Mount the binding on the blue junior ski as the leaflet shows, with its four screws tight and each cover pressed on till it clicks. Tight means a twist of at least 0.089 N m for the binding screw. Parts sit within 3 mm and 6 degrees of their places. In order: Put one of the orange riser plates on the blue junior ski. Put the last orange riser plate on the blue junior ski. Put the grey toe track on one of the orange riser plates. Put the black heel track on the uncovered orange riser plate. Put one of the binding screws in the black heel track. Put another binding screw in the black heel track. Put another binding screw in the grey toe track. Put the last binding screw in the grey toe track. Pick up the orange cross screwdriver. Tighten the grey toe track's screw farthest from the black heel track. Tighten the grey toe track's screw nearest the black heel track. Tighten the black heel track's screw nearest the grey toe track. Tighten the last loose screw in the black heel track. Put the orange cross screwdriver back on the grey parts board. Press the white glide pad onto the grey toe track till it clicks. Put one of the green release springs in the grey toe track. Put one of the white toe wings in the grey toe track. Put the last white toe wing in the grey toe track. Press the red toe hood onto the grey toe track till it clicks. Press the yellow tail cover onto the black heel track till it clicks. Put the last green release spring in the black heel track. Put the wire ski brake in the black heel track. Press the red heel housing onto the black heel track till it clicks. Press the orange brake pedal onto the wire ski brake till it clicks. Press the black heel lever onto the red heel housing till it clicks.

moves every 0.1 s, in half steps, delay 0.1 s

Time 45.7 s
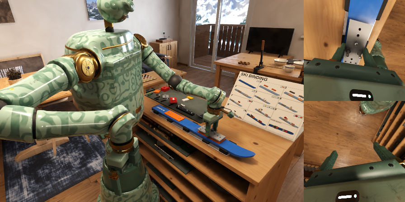C526 R474625357500600500538500593110e408550335 L574652451500600500421500438053e532600511

hold
L500500500500502500500
L500502500
L500506500
L498510500
L498510500
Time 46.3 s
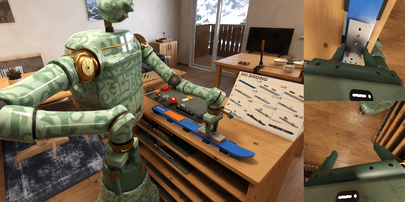C526 R474625357500600500538500593110e408550335 L574653451500600500421500439053e532600511

L500508500
L500512500
hold
hold
L500500500
L500500500500500500510
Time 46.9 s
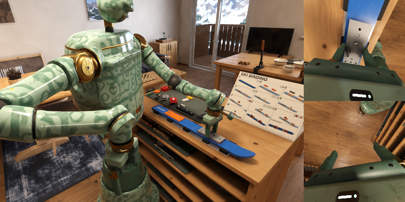C526 R473625357500600500538500593110e408550335 L574655451500600500421500439053e532600510

L500500500500500500509
hold
L500498500
hold
L500492502
L500486502
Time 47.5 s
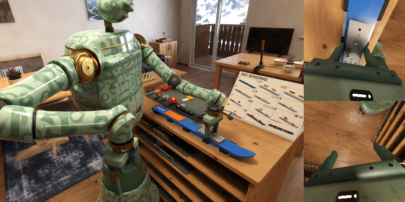C526 R473625357500600500538500593110e408550335 L574655451500600500421500439062e532600510

L500478500
L500470500
L500464500e502498498
L500462504500498500500
L508462526500486500500
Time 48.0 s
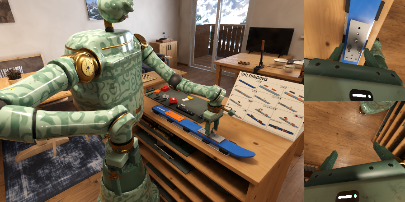C526 R474625357500600500538500593110e408550335 L574648451501600500421500439062e533599511

L520464553502472500500
L527478576502458502500
L532492590500450502500
L534498596500448500500
L534500596500446500503
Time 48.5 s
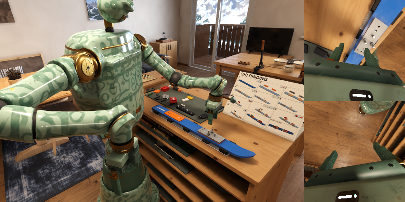C526 R474625357500600500538500593110e408550335 L579641467500600500442500418062e534598522

L534500596500446500500e496498556
L534500596500446500500e493496553
L534500596502446500500e495490550
L534500596502448500500e497488546
L534500596500448500500e497488544
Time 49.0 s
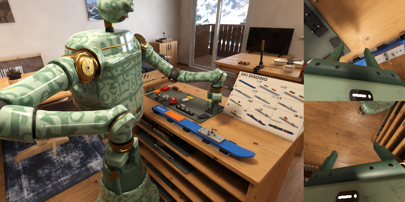C526 R474625357500600500538500593110e408550335 L589641493500600500490500400065e533597538

L534498596500446500500e497486540
L535498598502446500500
L534500596502448500500
L534504592500450500500
L530512582500454498500
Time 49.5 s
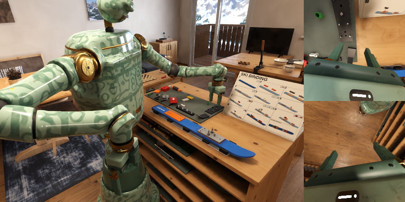C526 R474625357500600500538500593110e408550335 L599642519500600500540500408065e533593549

L520530555502470498500
L508548524502486500500
L500550506
L498540500
L498522498
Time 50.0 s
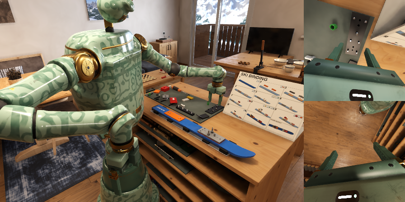C526 R474625357500600500538500593110e408550335 L603651532499600500561500421065e533592549

hold
L500500498
hold
L500502500
L498510500
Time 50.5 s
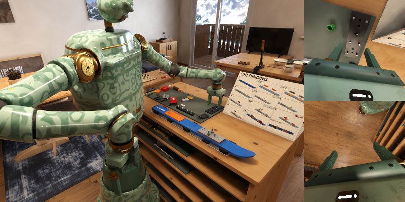C526 R474625357500600500538500593110e408550335 L603654532500600500561500420065e533592549

L498520500500500498500
L500526500
L500528500
L500526500
L500524500
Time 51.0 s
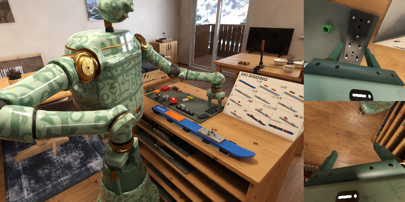C526 R474625357500600500538500593110e408550335 L603660531500600500560500420065e533594547

L500514500
hold
hold
hold
L498498500498500500460
L498498500498500500460
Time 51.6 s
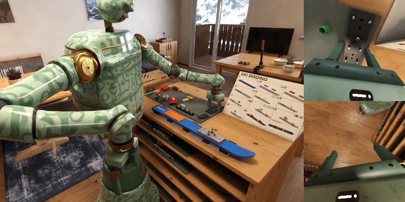C526 R474625357500600500538500593110e408550335 L603662531501600500560500420060e533594546

L500500500500500500490
L500500500500500500490
L500498500500500500490
L500486500
L498470500
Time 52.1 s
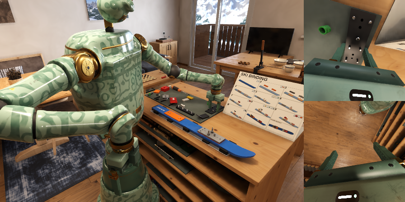C526 R474625357500600500538500593110e408550335 L603662531501600500560500420053e533594546

L494452500
L486440499
L464446498
L446458500
L450472499
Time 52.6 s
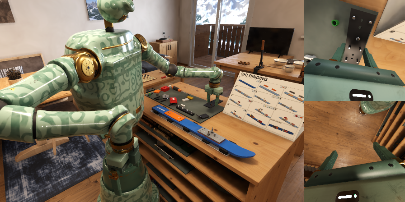C526 R474625357500600500538500593110e408550335 L598649531502600500561499420053e529594553

L464482498
L480490499
hold
hold
hold
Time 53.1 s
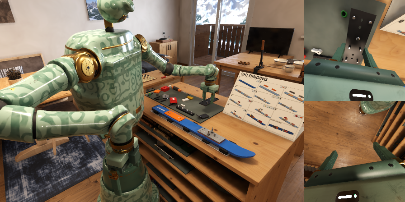C526 R474625357500600500538500593110e408550335 L591646531501600500561499420053e525593561

hold
B497502510
B493505527
B489508544
B485510555
B484510560
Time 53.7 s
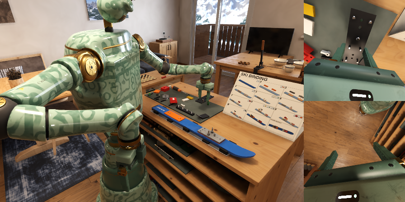C526 R480625363500600500531500595110e416550336 L584646544501600500566500425053e516593569

B485510557
B487509548
B491506533
B496502515
hold
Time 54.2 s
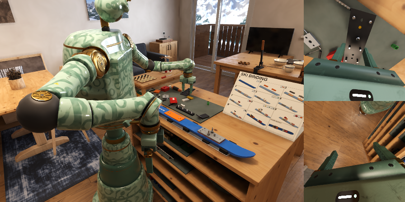C526 R494624378500600500513500599110e436550340 L563646576501600500579499439053e491593588

hold
hold
hold
hold
hold
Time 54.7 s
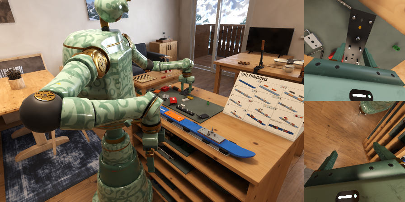C526 R494625379500600500512500599110e437550340 L562646577501600500579499439053e490593588

hold
hold
hold
L495498483500492500500
L490498461500480500500
